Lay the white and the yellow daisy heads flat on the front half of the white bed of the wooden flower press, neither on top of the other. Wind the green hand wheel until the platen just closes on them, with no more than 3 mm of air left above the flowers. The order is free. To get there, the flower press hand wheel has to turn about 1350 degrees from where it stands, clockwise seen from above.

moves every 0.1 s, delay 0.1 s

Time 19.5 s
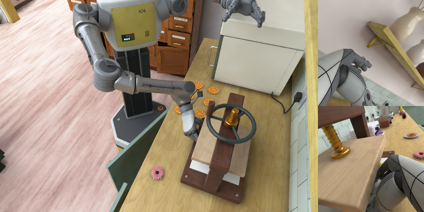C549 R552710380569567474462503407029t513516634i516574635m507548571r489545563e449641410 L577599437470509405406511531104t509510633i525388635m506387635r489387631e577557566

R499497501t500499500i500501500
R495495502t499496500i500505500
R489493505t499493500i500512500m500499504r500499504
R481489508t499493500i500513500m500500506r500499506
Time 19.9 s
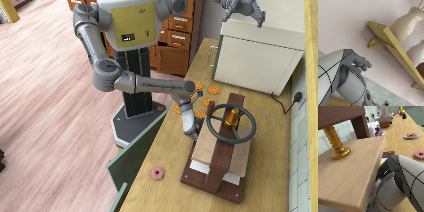C549 R552709380569567474462503407032t513514634i516577635m507548571r489545563e449640410 L578599437470509405406511531104t509510633i525388635m506387635r489387631e577557566

R475485511t500497500i500509500m500500506r500499506
R472480511i500504500m500500505r500499504
R473477511t500502500
R478478509t500503500i500501500r500500502
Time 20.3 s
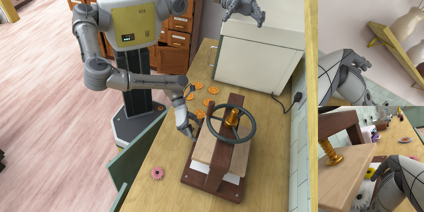C549 R543703384569567474462502407044t512508634i516590635m507548578r489544570e441635406 L577599437470509405406511531104t509510633i525388635m506387635r489387631e577557566

R486483506m500500501
R492489504
hold
hold
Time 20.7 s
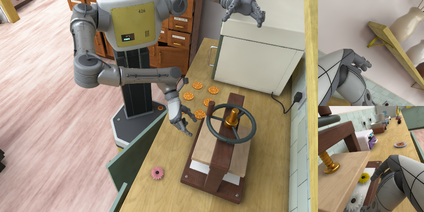C549 R536696387569567474462503407042t512511634i516590635m507547580r489543571e435629404 L577599437470509405406511531104t509510633i525388635m506387635r489387631e577557566

hold
hold
R498491497500498501500t500501500i500496500
R497481494499496501500t501505500i500493500
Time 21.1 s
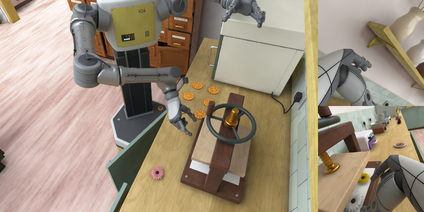C549 R536696387569567474463503407042t512511634i516590635m507547580r489544571e435629404 L577599437470509405406511531104t509510633i525388635m506387635r489387631e577557566

R496469490497494502500t501508500i500490500
R496462488496492503500t501509500i500489500
R496454484495490504500t501508500i500495500
R495451483495489504500t501507500i500496500e480462501
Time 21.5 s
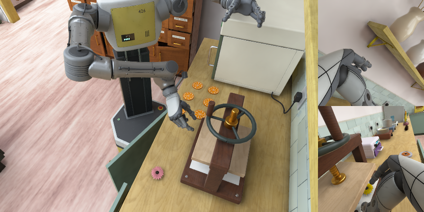C549 R535683382569569478472497404027t513520634i516578635m507547580r489544571e430620403 L577599437470509405406511531104t509510633i525388635m506387635r489387631e577557566

R495449483495489504500t499497500
R495449483495489504500t500501499i501492499m500500499r500500499
R496449483495489505500t500501500i500498500m499500500r500499500
R497451483496489504500t501504500r500499500
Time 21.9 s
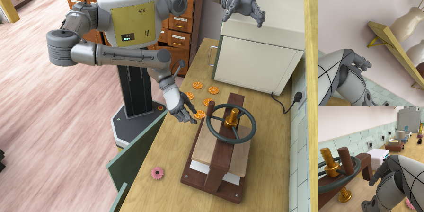C549 R534662375568572483488488401022t514522634i517573635m507547579r489543571e422605404 L577599437470509405406511531104t509510633i525388635m506387635r489387631e577557566

R506459486496491503500t500504501m500500501r500500501
R516470490497493502500t500502500i500498500r500501500
R525485495t500506499i500493499m500500498r500501498
R526496499499499500500t500502500i500499500m500499500r500500499
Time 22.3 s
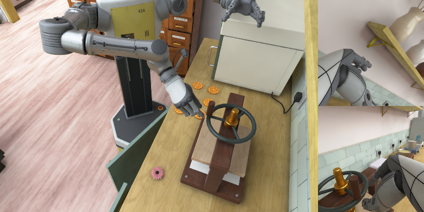C549 R538647369566574488501483401018t515526634i517573635m507547580r489543571e419595407 L577599437470509405406511531104t509510633i525388635m506387635r489387631e577557566

R522500501t500500501i499503500m500500501r500500501
R515499501t500498501r500500501
R506499501
hold
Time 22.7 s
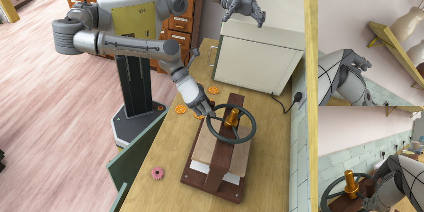C549 R547647369566575488501483401018t515526635i516574635m507547581r489544571e428596408 L578599437470509405406511531104t509510633i525388635m506387635r489387631e577557566

R498499501
hold
hold
hold
R499499502t501506499i500498500
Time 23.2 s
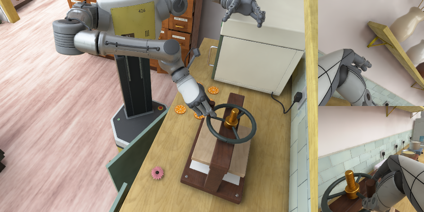C549 R547647369566574488501483401018t515526635i516574635m507547581r489544571e429596408 L578599437470509405406511531104t509510633i525388635m506387635r489387631e577557566

R500499502t501507499i500496500
Rt501506500
Rt500499500i500496500
R499499501i500496500
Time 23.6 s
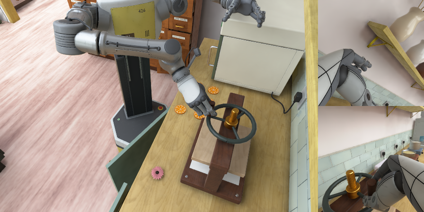C549 R548647370566574488501483401012t515531634i516571635m507547581r489544571e429596408 L577599437470509405406511531104t509510633i525388635m506387635r489387631e577557566

Ri500496500
R500499501i500496500
Ri501496500
Ri501495500
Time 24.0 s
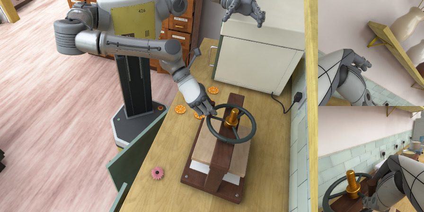C549 R548647370566574488501483401012t515529634i517566635m507547581r489544571e430597408 L577599437470509405406511531104t509510633i525388635m506387635r489387631e577557566

R499499501i500495500
Ri500496500
Ri500495500
Ri501495500
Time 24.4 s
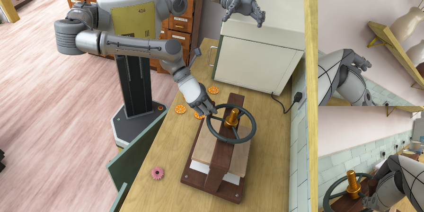C549 R548647370566574488501483401009t515529634i517561636m507547580r489544571e430597408 L577599437470509405406511531104t509510633i525388635m506387635r489387631e577557566

Ri501495500
Rt501505499i501496498m500500499
R500499504t501510498i501491496m500500497r500500497
R502499508t501514497i502488495m500500496
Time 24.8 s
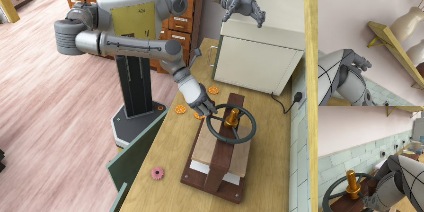C549 R548647369566574488501483401005t515531634i518557635m507547580r489544571e430597408 L577599437470509405406511531104t509510633i525388635m506387635r489387631e577557566

R505498512t501511497i502490496r500500497
R509498515t500510497i502489496m500500497r500500497
R513498518t500510497m500500497r500500497e517497505
R517498520t500509498m500500497r500500497
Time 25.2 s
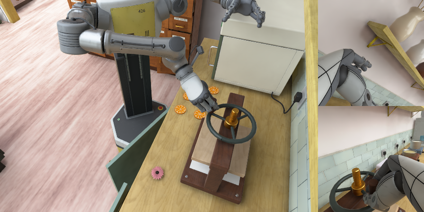C549 R552647375566574488501483401000t516535633i519554634m507547575r489544566e434596409 L577599437470509405406511531104t509510633i525388635m506387635r489387631e577557566

R521497520t500509498m500500497r500501497
R524497518t500509498m500500497r500501497
R527497514t499508498m500500497r500501497
R528497510t499507498i501491497m500501497
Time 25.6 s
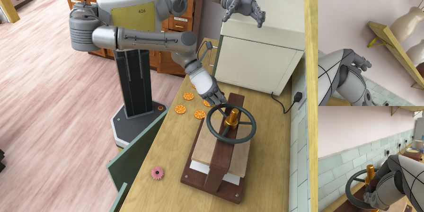C549 R561647380566574488500483401000t517538633i519553634m507547570r489545563e441596411 L578599437470509405406511531104t509510633i525388635m506387635r489387631e577557566

R530497505t499507498r500501498
R532497501t499506498
R533497494t499506498r500501499
R533497487t499507498
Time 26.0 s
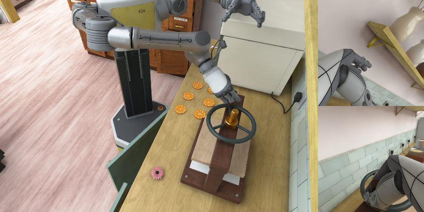C549 R575647380566574488500483401000t517539633i519551634m506548565r489546560e456600416 L577599437470509405406511531104t509510633i525388635m506387635r489387631e577557566

R531498477t499508497i501492497
R528498467499499500500t499509497
R519498455499499497500t499509497
R506498445500498493500t499510497i501494498
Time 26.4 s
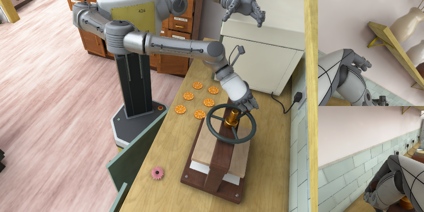C549 R587647370567574488501483401000t517538633i519550634m506548564r489546560e467606421 L578599437470509405405511531104t509510633i525388635m506387635r489387631e577557566

R483499438500499493500t500510497i501493497
R458499437499500496500t501511497
R436498450499500500500t500511497
R425498475499500502500t501510497
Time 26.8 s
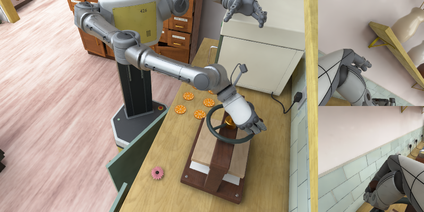C549 R582647346571569489501484401000t517538633i519551634m507548567r489546560e470617421 L579599437470509405405510531104t509510633i525388635m506387635r489387631e576556566

R426498503499500504500t500508497i502490496
R436498530500500505500t500508497 L499497506
R449499550500500506500t500509497e440476487 L503499505
R469500567t500509497
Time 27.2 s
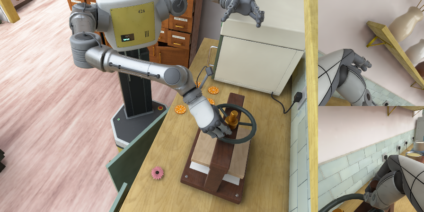C549 R554647348568572487500483402000t517538633i519551634m507548566r489546560e440608407 L577598437470509405406511531104t509510633i525388635m506387635r489387631e576557566

R492501575t500509497
R520502571t500508498 L498499502
R543502559t500507498
R562502537t500507498i501489496
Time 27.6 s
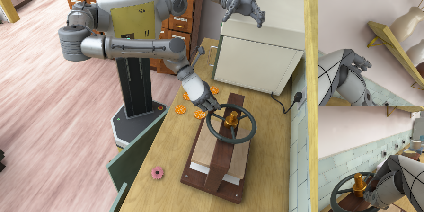C549 R557647378567573487500483401000t517540633i519552635m506548565r489546560e438601408 L577599437470509405406511531104t509510633i525388635m506387635r489387631e577557566

R571502512500498501500t500507498i501489496
R566502484500498499500t500508497
R555502463499498497500
R534502448499498496500
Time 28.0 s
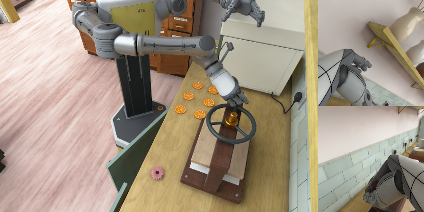C549 R581647376568572489500484401000t516537634i519549634m505548561r489546560e458606415 L577599438470509405405511531104t509510633i525388635m506387635r489387631e577557566

R514502438499498496500t501512496i501494497m502501507
R486503432498499498500t501513496 L498499498
R457504430t502515496
R430503440498500501500t501515496
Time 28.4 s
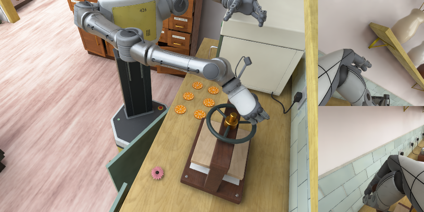C549 R590647355572569489500484401000t516534634i520545632m506548562r489546560e473617424 L580599439470509405405510530104t509510633i525388635m506387635r489387631e577556566

R418499467499499502500t501511497
R421498499499499504500t501510497
R433497531499498505500t500509497e425484474
R450498551500499506500t501511497e438484485 L506499508
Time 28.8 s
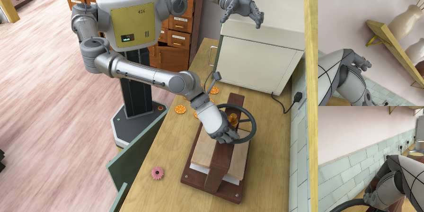C549 R559648343569571487499483402000t516536634i519548633m507549565r489546560e447614409 L575599436470510405406511531104t509510633i525388635m506387635r489387631e576556565

R470499566t501510497
R493500573501498503500t500509497i502490496
R520499571t500507498
R543499559t500506498i502488495
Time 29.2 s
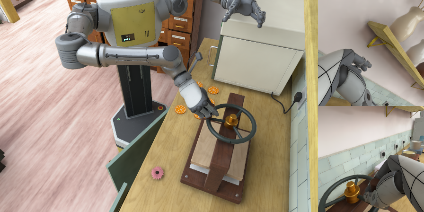C549 R550648369567573487500482402000t517539633i519552634m507549566r489546560e429607405 L578599436470509405406511531104t509510633i525388635m506387635r489387631e577557566

R562499538t500506498
R571499513500499500500t500507498i502490496
R566499485499499498500t500508498i502490496
R555500463499498497500t500508497
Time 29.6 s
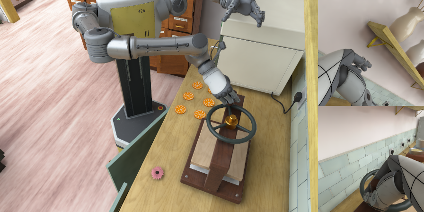C549 R575648380567573488500483401000t517538634i520551634m507549565r489546560e451608412 L577599437470509405406511531104t509510633i525388635m506387635r489387631e577557566

R532500448499498496500t500509497 L498499500
R512499439499499495500t500510497
R486500435499500496500t501512496i500494497
R459501434t501513496 L497499500
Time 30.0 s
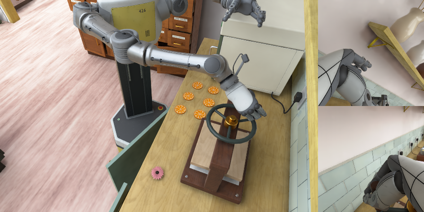C549 R590648358572569490502484401000t516535634i520547633m506548562r489546560e472618423 L579599438470509405405511531104t509510633i525388635m506387635r489387631e576556566

R433500443498501501500t501513496i501496498 L494498498
R421498468499500502500t501511497
R421498499499499504500t501509497e419493462
R431497530499499505500t500508497e422490473
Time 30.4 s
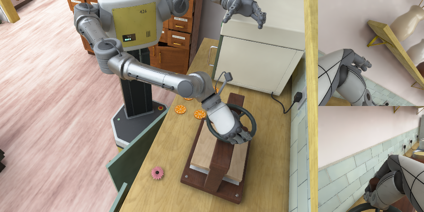C549 R567649341570570488500484401000t517539633i520551634m507549565r489546560e455619412 L577599435470510405406511531104t509510633i525388635m506387635r489387631e576556565

R448497550500499506500t501510497i500493497e438488484
R470498566t501510497 L504500503
R493499573501499503500t501509497
R520499570t501508497i502490496
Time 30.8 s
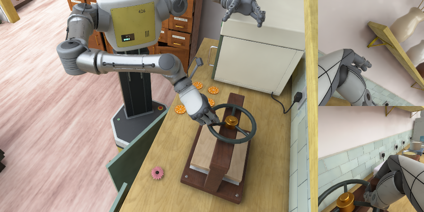C549 R549648362567573487500482402000t517540633i518553634m507549566r489546560e429613404 L578599437470509405406511531104t509510633i525388635m506387635r489387631e576557567

R543499558t500507498 L498499502
R563499537
R572499512500498500500
R568499483499498498500t500508497
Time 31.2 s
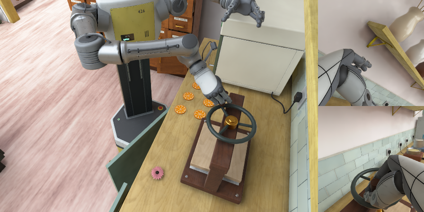C549 R572648381567573488500484401000t517539633i519552634m507549564r489546560e451612411 L577599437470509405406511531104t509510633i525388635m506387635r489387631e576557566

R555499460499499497500t501509497 L500500500
R531500445499499496500t501509497i501492497
R510499438499499495500t501510497
R484500435t501510497
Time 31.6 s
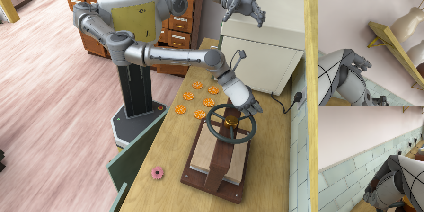C549 R589648365570570490502484401000t516538634i519550634m507549564r489546560e467616419 L578599437470509405405511531104t509510633i525388635m506387635r489387631e576557566

R460500436498500498500t501510497i501493497
R437500447499501500500t501511496
R428499469499500501500t500510497 L492497499
R437498492499500503500t500509497e441502469
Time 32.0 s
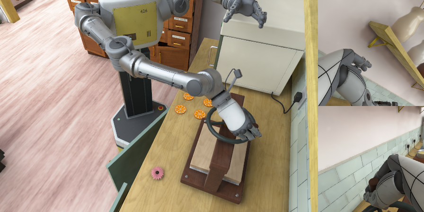C549 R576649342571569489500484401000t517540633i519553635m507549567r489546560e464621417 L578599436470509405406510531104t509510633i525388635m506387635r489387631e576556565

R455497508499499503500t500508497 L497497505
R479498510t501509497i501493497 L503499505
Rt501510497
R498499503t500509497i501492497 L501500501
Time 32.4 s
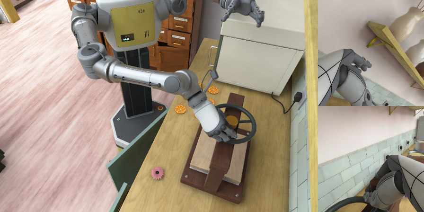C549 R560648343570571488500483402000t517539633i519551634m507549566r489546560e444621407 L577599437470509405406511531104t509510633i525388635m506387635r489387631e576557566

R498499503500499501500t500510497
Rt500508497i501492497
R497499503t500504499i501496499m500500501 L498498502
Rt500499500i500499500
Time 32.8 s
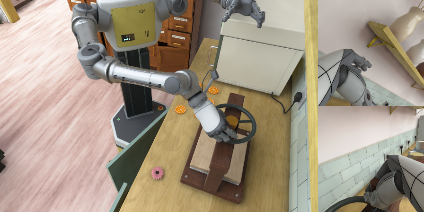C549 R560648343569571488501483401000t517539633i518552635m507549565r489546560e444620407 L577599437470509405406511531104t509510633i525388635m506387635r489387631e576557566

R497499503i500500499
R496499503t500499500i500499499
Rt500499500i500499499
R497498503t500498500i500501499r500500501
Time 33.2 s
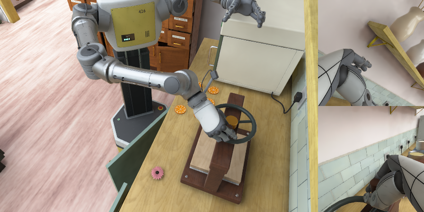C549 R560648343569571489501483401000t516537634i518555635m507549565r489546560e443620407 L577599437470509405406511531104t509510633i525388635m506387635r489387631e576557566

R495493503t499494500i499510500m500500502r500499502
R493486503t498489500i498521499m500499506r500499505
R490477502t498486500i498524497m500499508r500497507
R487473501t498488500i499516499m500498509r500498507 L498499502
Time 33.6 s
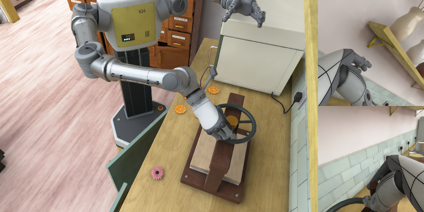C549 R558645344569571488501483401014t515528634i517568635m507548570r489545564e442619406 L577599437470509405406511531104t509510633i525388635m506387635r489387631e576557566

R479471500t499490500i500509501m500500504r500499505
R471469500t499492500i500505501m500500505r500500503
R466472500t499495500i500504501m500500504
R466475501t500499500r500500501
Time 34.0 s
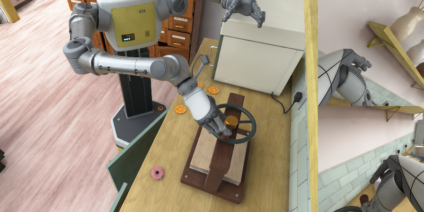C549 R549633344569571488501483402033t513516634i516582635m507547578r489543570e434613405 L578599437470509405406511531104t509510633i525388635m506387635r489387631e577557566

R473481501t500501500
R482487501t500502500
R491494501t500503500 L500499501
R496497501
